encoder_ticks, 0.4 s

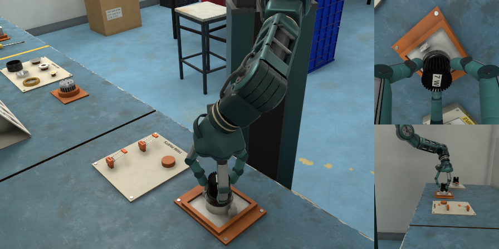R joints 25 11 68 -40 -85 -79, 361 -207 67, -1 0 -100, 49 87 0, 49, tips 0 -33 152, 29 17 153, -29 16 153. Torso joints 837. Base. Camera 889 -272 555, -84 1 -54, 5 100 -5
2328,2173,2819,1591,1084,1145,49,0,-33,152,29,17,153,-29,16,153,837,0,0,2048

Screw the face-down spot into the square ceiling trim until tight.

2328,2176,2808,1591,1089,1152,28,0,-28,152,24,14,153,-24,13,153,837,0,0,2048
